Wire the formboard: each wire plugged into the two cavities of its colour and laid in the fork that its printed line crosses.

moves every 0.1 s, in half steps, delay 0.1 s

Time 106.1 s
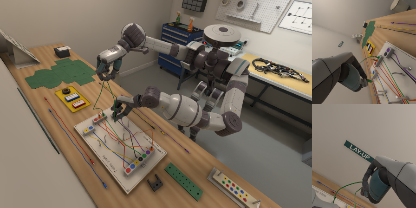C541 R458594385476594474437465431000t523550634i528564635m509555578e478590527 L469646375450579464573515433000t521452653i526432655m509445580e621636370

R577546432513500489500 L612496417505500503500
R573546435513502489500 L612496417505502503500e610516468
R575546436513502489500 L611496419505502503500e612512473
R576546434513500489500 L612500417507500504500e609514479
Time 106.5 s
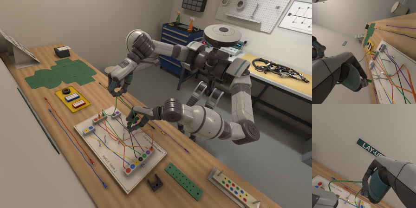C541 R474604371484597483434477429000t523550634i528564635m509555578e483590510 L492645358447578467572520433000t521452653i526432655m509444579e643640363

R570554440513498489500 L601520425505500503500e597524488
R556570450509500491500 L583554438505500503500e583536497
R532576470506500494500 L551578459e561542505
R513576489 L521586482e532540508
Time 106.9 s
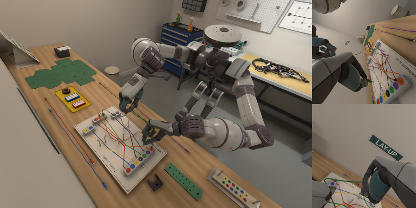C541 R487618361490599490433486427000t523550634i528564635m509555578e488593498 L510654345446578469571524434000t521452653i526432655m509444579e661647362

R500558500 L501570498e513534509
R498542504 L498550504e506522506
R500520500 L499526502
hold
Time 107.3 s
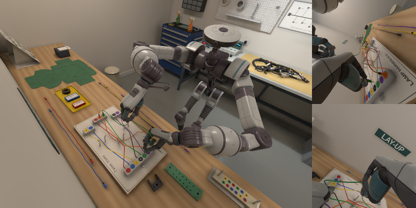C541 R486627361491599490433486427000t523550634i528564635m509555578e486598498 L510665345446578469571523434000t521452653i526432655m509444579e663652363

hold
R499500502 L500500500
hold
hold
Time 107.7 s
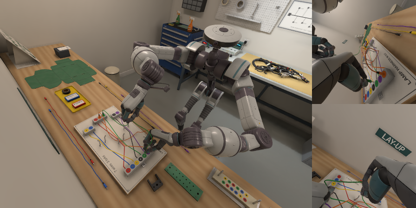C541 R487627361491599490433486427000t523550634i528564635m509555578e486598498 L510665345446578469571523434000t521452653i526432655m509444579e663652363

hold
hold
L505508498
L508514498
L504514497
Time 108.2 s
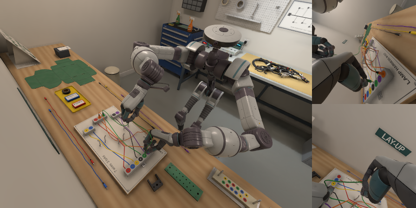C541 R487627361491599490433486427000t523550634i528564635m509555578e486598498 L511667345446578469572523434000t521452653i526432655m509444579e664652363

L496508498
L492504498
L491504500
L492504498
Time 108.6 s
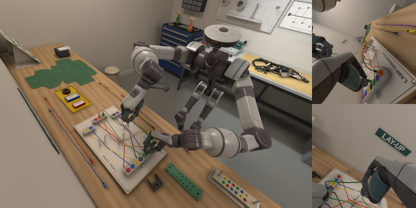C541 R487627361491599490433486427000t523550634i528564635m509555578e486598498 L510668345446578469571523434000t521452653i526432655m509444579e662653364

L494504499
L498504499
L503506499
L504506497
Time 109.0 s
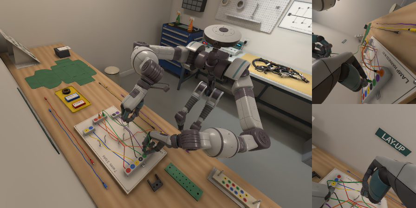C541 R487627361491599490433486427000t523550634i528564635m509555578e486598498 L509669344446578469571523434000t520452653i526432655m509444579e662654364

L504504497
hold
hold
hold
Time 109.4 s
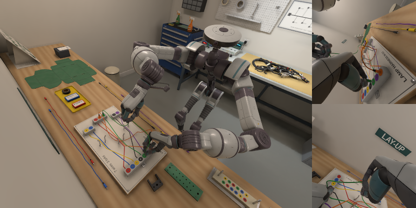C541 R487627361491599490433486427000t523550634i528564635m509555578e486598498 L510669344446578469571523434000t520452653i526432655m509444579e662654364

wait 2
L501508498501500503500
L501514498t503485495i502516494
L502518496504500502500
L502520496504500502500
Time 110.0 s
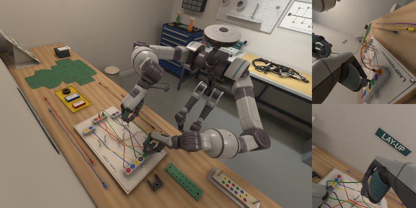C541 R487627361491599490433486427000t523550634i528564635m509555578e486598498 L510670344444578470571525434000t519451653i525432655m509444579e663655364

L500522496504500502500
L499520497503500504500
L500524496504500502500
L500526496504500502500
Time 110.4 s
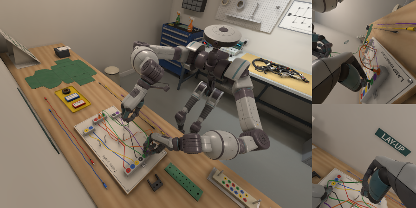C541 R487627361491599490433486427000t523550634i528564635m509555578e486598498 L510672344442576472570529435000t518450652i525432655m509444579e664658365

L498526495
Lt505489497i502513496
Lt505494498i501509497m500500502
Lt505497499i501506498m500501504
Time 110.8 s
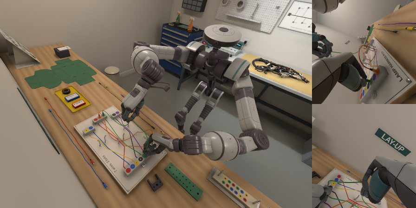C541 R487627361491599490433486427000t523550634i528564635m509555578e486598498 L510672344441576472570530435000t517449652i525430655m509444579e664659365

Li501507498m500501505
L499516497t504501501i500503499m500501505
L499508497t504508501i499497499m500500507
L499502497t504512501i499492499m500500508
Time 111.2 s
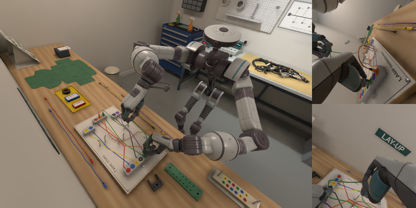C541 R487627361491599490433486427000t523550634i528564635m509555578e486598498 L510673344442576472570530435000t519452653i524428655m509445586e664659365

L500494500t502512501i499492500m500500507
L500488500t501507501i499493500m500500503e502486496
L501482503498500499500i499497500m500500502
L505478507494500494500i500499500
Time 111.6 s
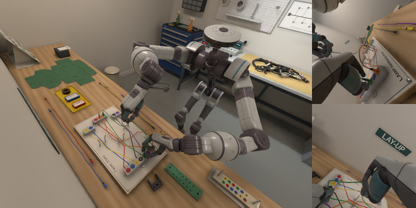C541 R487627361491599490433486427000t523550634i528564635m509555578e486598498 L510671344442577472570529435011t521463654i523420655m509445592e665656365

L509476514488500489500i500501500
L512464520482500483500
L516458525477500479500
L514462521480500482500
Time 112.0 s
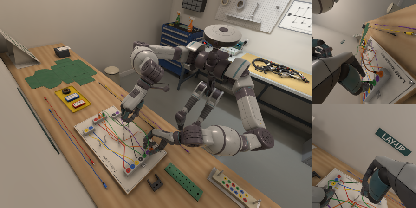C541 R487627361491599490433486427000t523550634i528564635m509555578e486598498 L513664347450578463572514432010t522464654i523421655m509445593e664648362

L509474514487500486500
L503490506495500493500
hold
L501500498
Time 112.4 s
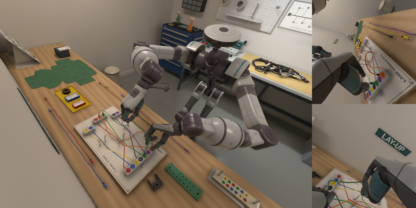C541 R487627361491599490433486427000t523550634i528564635m509555578e486598498 L514661349455579458573505432010t522464654i523421655m509445593e663644361

hold
hold
hold
Lt500501500i500497501
Lt499512502i498485503
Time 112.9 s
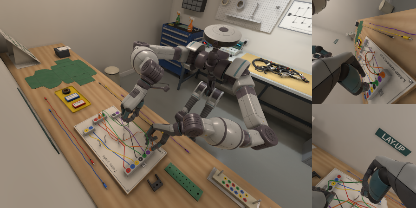C541 R487627361491599490433486427000t523550634i528564635m509555578e486598498 L514661349455579458573505432010t522464654i523421655m509445593e663644361

Lt499529502i498470502
Lt500540500i499463499
Lt501538496i500466495
hold
